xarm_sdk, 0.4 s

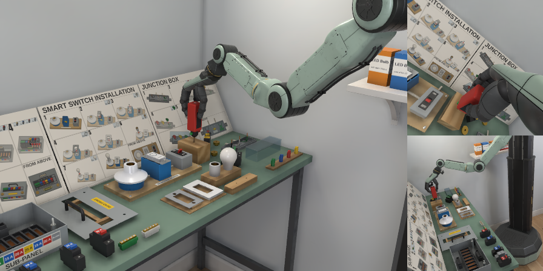R 602 -523 989, 0 1 -100, 84 -54 0, 35, tips 20 28 149, 32 82 150, 8 83 149, -13 48 74. Base. Camera 292 1089 1518, 16 -92 -35, -98 -17 2
arm.set_servo_cartesian([601.8, -523.1, 988.9, 179.9, -0.4, 57.2])
arm.set_gripper_position(261)
arm.move_thumb(19.5, 27.9, 148.5)
arm.move_index(31.6, 81.9, 150.0)
arm.move_middle(8.2, 82.8, 149.4)
arm.move_ring(-13.4, 48.4, 73.6)
base.move(0.0, 0.0, 0.0)

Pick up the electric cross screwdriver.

arm.set_servo_cartesian([602.7, -521.0, 1063.8, 179.9, -0.4, 57.2])
arm.set_gripper_position(150)
arm.move_thumb(24.6, 72.0, 131.5)
arm.move_index(28.5, 58.7, 142.7)
arm.move_middle(7.1, 62.3, 141.4)
arm.move_ring(-13.4, 49.7, 69.7)
base.move(-0.3, 0.0, 0.0)
